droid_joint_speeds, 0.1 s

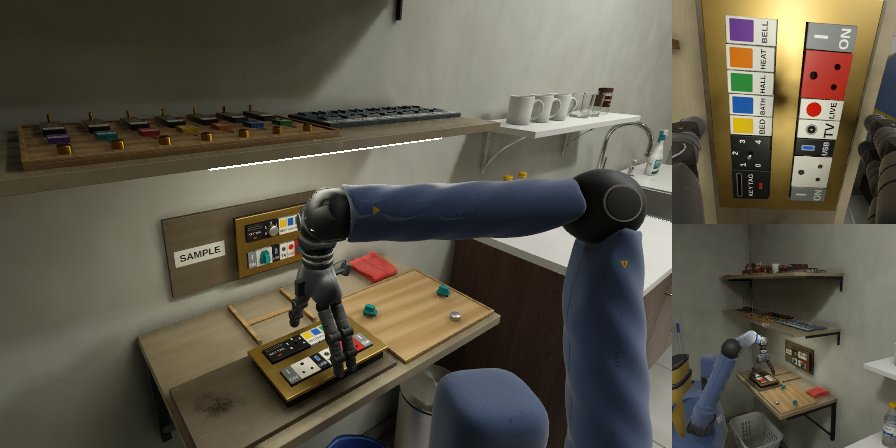R joints 156 9 -102 103 -72 64 -20, 467 141 66, -2 0 -100, -89 -46 2, 152, tips 0 -92 177, 15 91 178, -15 91 178. Torso joints 186. Base. Camera -209 233 602, 91 -17 -38, -17 -98 2

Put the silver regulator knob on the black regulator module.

[0.02, 0.07, -0.01, 0.03, -0.07, -0.02, 0.13, 0.06, 0.000, 0.060, 0.000, 0.000, -0.063, -0.001, 0.000, -0.063, 0.004, 0.000, 0.000, 0.000, 0.00]
